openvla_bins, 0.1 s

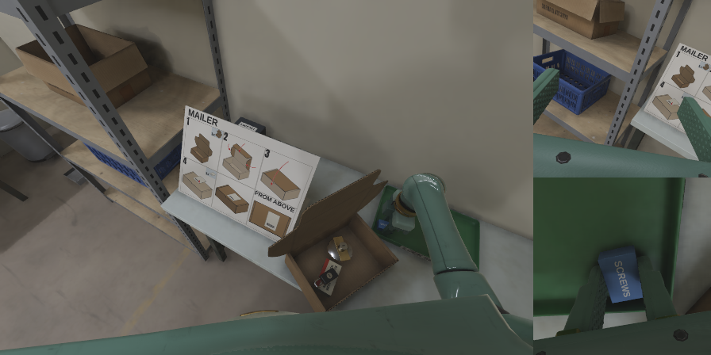R 374 150 724, -1 59 81, -33 76 -56, 29. L -506 180 323, 6 -75 66, 100 1 -8, 110. Base. Camera 694, 0 -59 -81

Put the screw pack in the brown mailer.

128 123 122 128 128 128 49 128 128 128 128 128 128 255 128 128 128
